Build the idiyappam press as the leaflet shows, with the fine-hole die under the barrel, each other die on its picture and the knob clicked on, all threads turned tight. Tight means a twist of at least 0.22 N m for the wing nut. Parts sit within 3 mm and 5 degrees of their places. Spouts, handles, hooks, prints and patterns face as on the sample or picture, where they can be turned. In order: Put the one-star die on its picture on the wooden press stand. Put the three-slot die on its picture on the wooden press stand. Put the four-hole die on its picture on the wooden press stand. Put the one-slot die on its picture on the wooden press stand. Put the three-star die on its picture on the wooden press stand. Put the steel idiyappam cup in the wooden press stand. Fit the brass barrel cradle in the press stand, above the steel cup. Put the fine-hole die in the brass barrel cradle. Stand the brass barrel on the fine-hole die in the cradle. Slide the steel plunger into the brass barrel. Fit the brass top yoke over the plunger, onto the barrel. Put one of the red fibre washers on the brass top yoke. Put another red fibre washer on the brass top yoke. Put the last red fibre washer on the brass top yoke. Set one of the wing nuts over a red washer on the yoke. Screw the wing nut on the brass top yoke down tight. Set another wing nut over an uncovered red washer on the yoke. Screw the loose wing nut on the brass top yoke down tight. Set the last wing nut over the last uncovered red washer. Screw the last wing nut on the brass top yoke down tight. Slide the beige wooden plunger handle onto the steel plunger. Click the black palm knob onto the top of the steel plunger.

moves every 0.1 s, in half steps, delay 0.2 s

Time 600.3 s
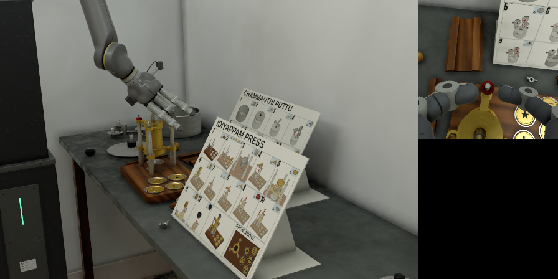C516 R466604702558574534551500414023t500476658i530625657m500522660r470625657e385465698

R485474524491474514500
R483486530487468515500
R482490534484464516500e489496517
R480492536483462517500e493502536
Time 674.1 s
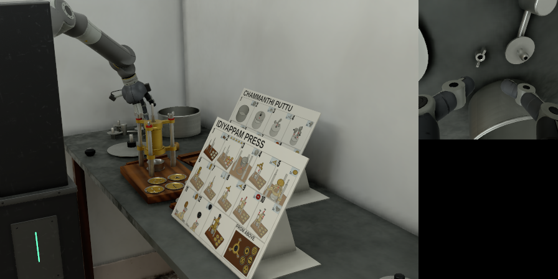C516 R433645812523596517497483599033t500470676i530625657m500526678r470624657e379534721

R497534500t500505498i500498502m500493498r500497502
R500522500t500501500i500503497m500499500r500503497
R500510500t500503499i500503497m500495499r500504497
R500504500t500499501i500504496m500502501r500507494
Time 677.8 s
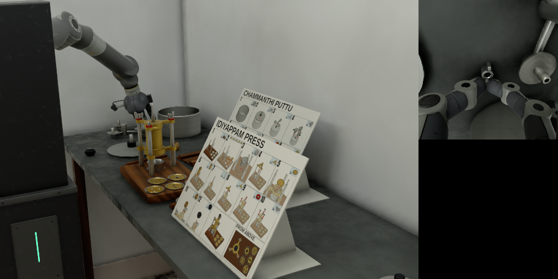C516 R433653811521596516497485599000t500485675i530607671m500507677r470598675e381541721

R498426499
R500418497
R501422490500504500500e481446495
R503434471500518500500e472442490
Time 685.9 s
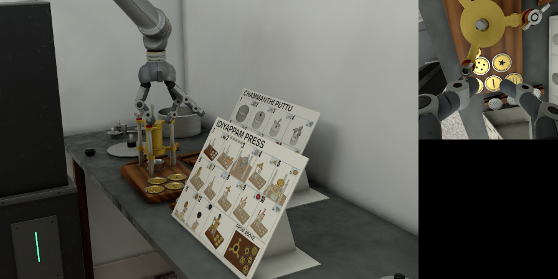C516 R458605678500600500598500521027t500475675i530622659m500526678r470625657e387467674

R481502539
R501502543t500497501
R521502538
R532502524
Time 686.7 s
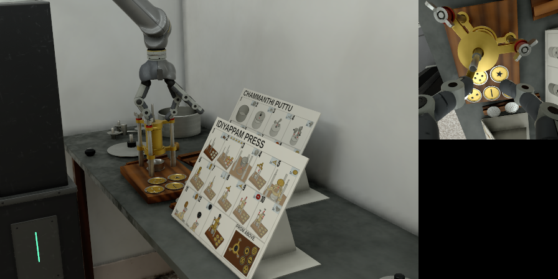C516 R462605687500600500598500521034t500469676i530622659m500526678r470625657e388470679

R496502452t500503500
R477500462
R462500476
R455502494t500498501
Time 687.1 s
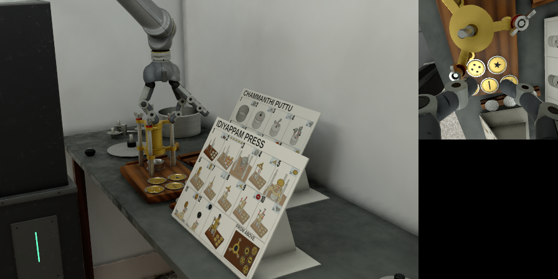C516 R461605679500600500598500521028t500475675i530622659m500526678r470625657e389469676

R457502514t500496501
R470502530t500495501
R485502543t500495501
R504502545
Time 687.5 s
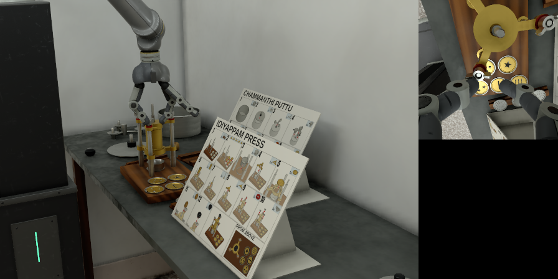C516 R454605680500600500598500521030t500472676i530622659m500526678r470625657e384466674

R525502536t500499500
R536500519
R541500501
R535500483t500503499
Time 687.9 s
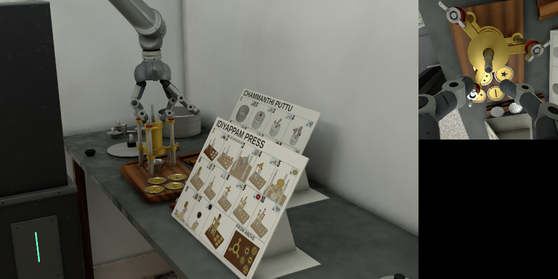C516 R458605688500600499598500521035t500467677i530622659m500526678r470625657e386469679

R527500465t500505499
R511500452
R491500451t500503500
R473502464t500501500
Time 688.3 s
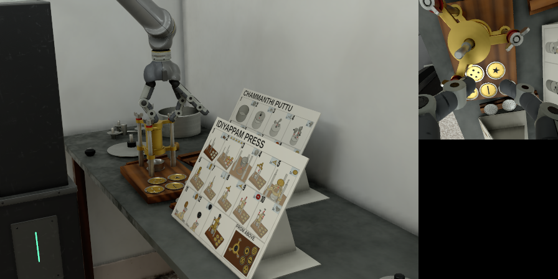C516 R463605681500600500598500521030t500473675i530622659m500526678r470625657e390470678

R460502480e478486489
R456502500t500497501
R459502518t500496501
R473502532t500495501
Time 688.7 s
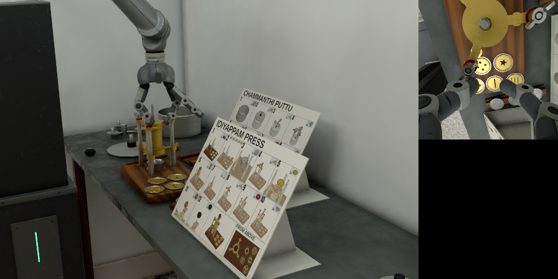C516 R456605678500600500598500521028t500475675i530622659m500526678r470625657e386467675

R489502545
R508502543t500497500
R527502533
R537500515t500501500
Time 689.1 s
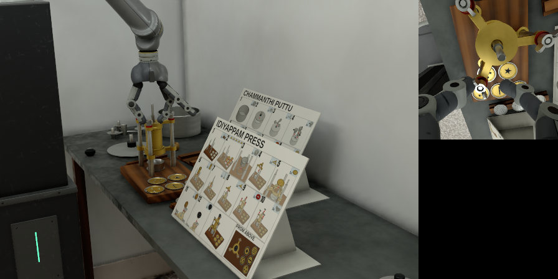C516 R455606686500600500598500521034t500469676i530622659m500526678r470625657e384468678

R541500498t500503500
R535500480t500505499
R525500461t500506499
R506500453
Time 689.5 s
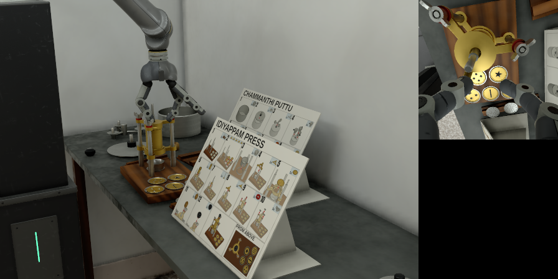C516 R463606686500600500598500521033t500470676i530622659m500526678r470625657e389471680

R485500456t500503500
R470502467
R457502483t500499500
R456502503t500497501
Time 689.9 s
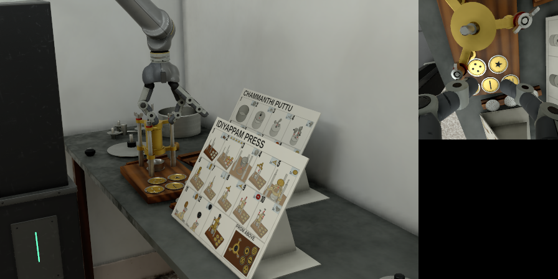C516 R461606679500600500598500521027t500475675i530622659m500526678r470625657e389468676

R461502522t500495501
R471502525t500494501
R477504518t500494501
R485504506
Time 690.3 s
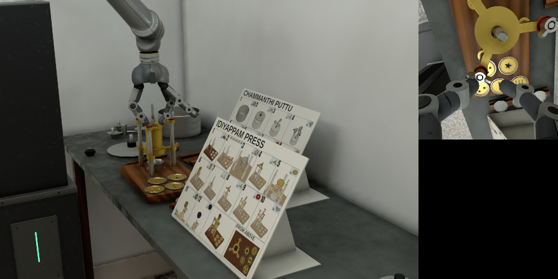C516 R453606681500600500598500521031t500472676i530622659m500526678r470625657e384466675

hold
Rt500500501
Rt500501500
Rt500502500
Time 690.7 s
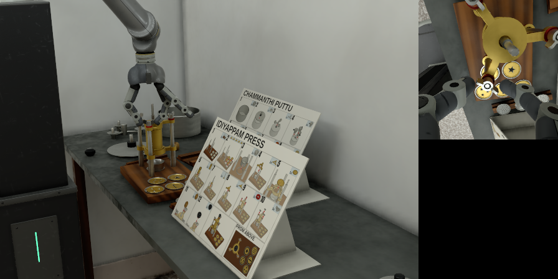C516 R452606681500600500598500521033t500470676i530622659m500526678r470625657e383466675

Rt500506499i500503498m500496500
hold
Rt500506500
Rt500500499m500496500
Rt500501500m500499500
Rt500511496i500497503m500484494r500498502
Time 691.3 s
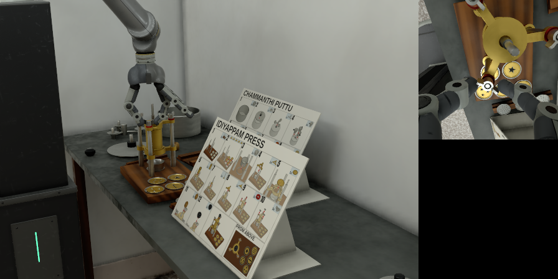C516 R451606681500600500598500521026t500473676i530624657m500523678r470625657e383466675

Rt500520493i500493506m500473488r500494505
Rt500515495i500493506m500481492r500491508
R500500500500510500500t500512495i500492506m500485494r500492507
R500498500500524500500t500513495i500492506m500482492r500492506
R500498500500538500500t500516493i500492506m500478490r500492506
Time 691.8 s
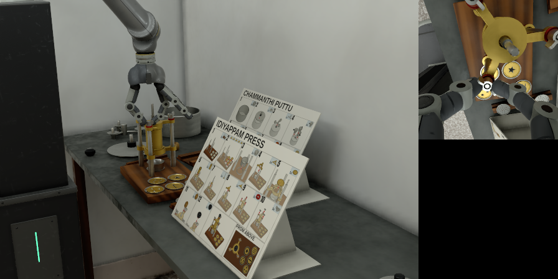C516 R452607681500600500598500521012t500480674i530618662m500515675r470618663e383466675

R500498500500548500500t500518492i500492505m500474487r500494504
R500498500500552500500t500521491i500492505m500471485
R500498500500552500500t500522490i500492505m500469484
R500498500500552500500t500524489i500492505m500467483r500497502
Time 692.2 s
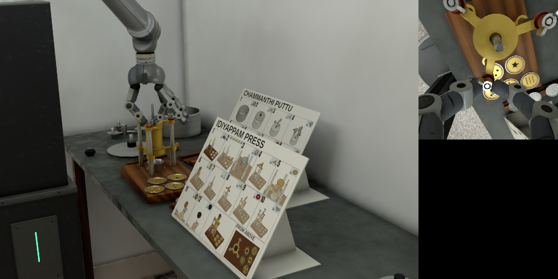C516 R452607681500600500600500491011t500480674i530609669m500514675r470608670e381468679

R500498500500554500500t500524489i500493504r500495503e483516527
R500498500501554498500m500467482
R500498500501554498500
R500498500500554500500
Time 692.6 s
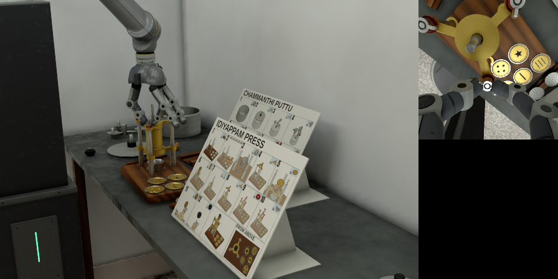C516 R451607681500600500588500453010t500481674i530600674m500514676r470605672e378472684

R500498500500554500500i500498501r500498501
R500498500500548500500
R500498500502540501500
R500498500502530501500
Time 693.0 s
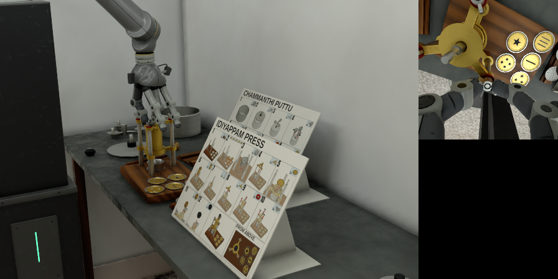C516 R451606681501600500561500421010t500481674i530598675m500515676r470602673e374476690

Ri500499500r500498501
hold
hold
Rt500512495m500482492
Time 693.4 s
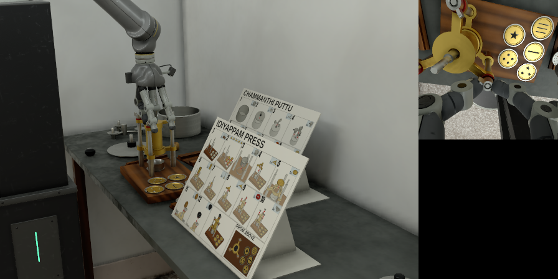C516 R451606681500600500552500415010t500481674i530596676m500515676r470601674e374477691

R500498500500506500500t500500501m500499500r500501499
Rt500499500m500501500
Rt500498500m500502500
Rt500498499r500501500
hold
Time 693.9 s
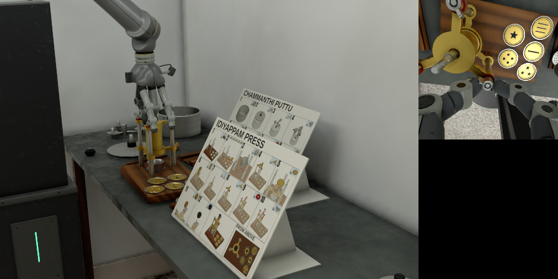C516 R451606681500600500551500414015t500478675i530596676m500517676r470601674e374477691

hold
hold
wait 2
R500478500t500491500i500511494m500511500r500508495
R500456500t500484501i500519489m500519501r500512492
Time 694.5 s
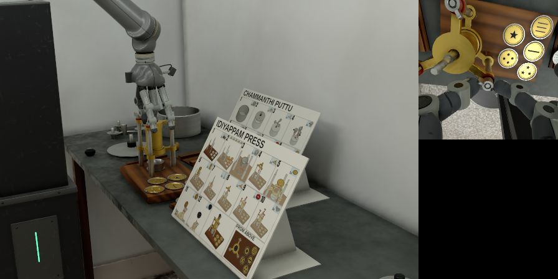C516 R451606681500600500550500414018t500477675i530596676m500518676r470602674e374477691

R500434500500500500500t500484501i500519488m500519501r500513491e470478477
R501426506500496500500t500492501i500516489m500509501r500512491
R506434531500488500500t500498501i500511491m500502501r500512491
R509452557499478502500t500501500i500508494r500509493
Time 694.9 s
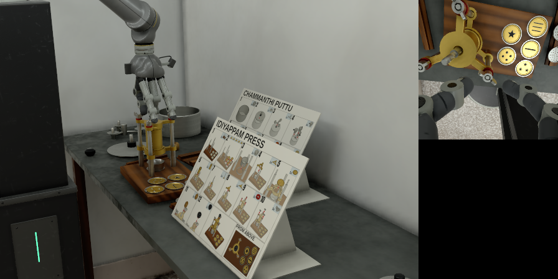C516 R451595681501600501551500414049t500463675i530614665m500535677r470613666e367472686

R515474588499464502500m500498500r500506495
R518496609499454502500m500499500
R519520618500450500500i500501499
R519540618500450500500r500501499
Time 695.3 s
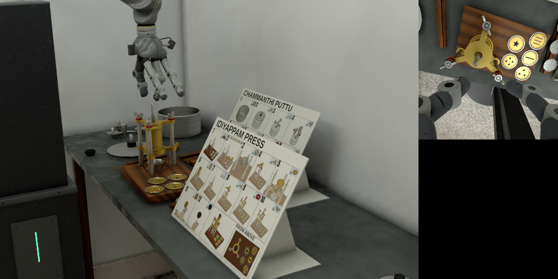C516 R454587696500600500568500426049t500463676i530624657m500535678r470624658e367473687

R519558612502452501500
R517572605503456500500
R516580599504458498500
R516582597503460500500r500502498
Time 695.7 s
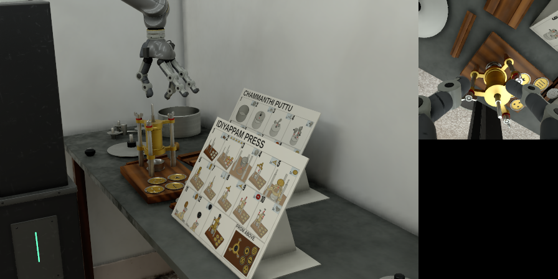C516 R458596721499600499590500456048t500463676i530625657m500535678r470623658e376483697

R514584595503460500500
R514586595503460497500
R514586595503460497500
R516586594503460500500e539590535
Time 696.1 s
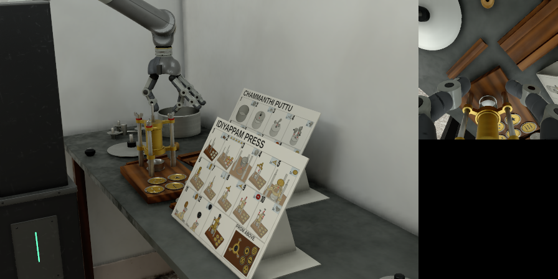C516 R461615742499600499599501486048t500463676i530625657m500535678r470623659e385499707

R516582587503464500500
R514572577503468500500
R509552557504474498500
R505536538504484498500
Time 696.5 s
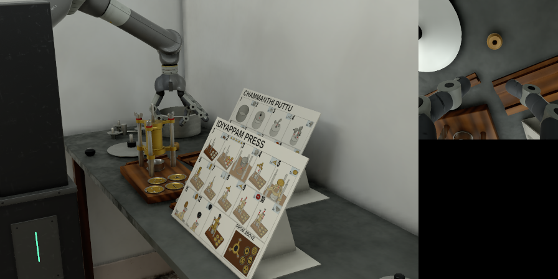C516 R464632762499600498599501515048t500463676i530625657m500535678r470623659e394520714

R503518518503492497500
R501506506
hold
hold
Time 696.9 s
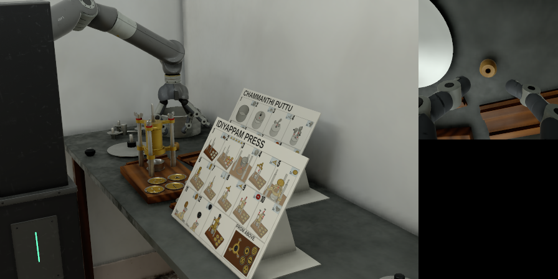C516 R465639769500600499597500526048t500463676i530625657m500535678r470623659e396526715

R500524500502500501500
R501548498
R501558498502500501500
R501550498
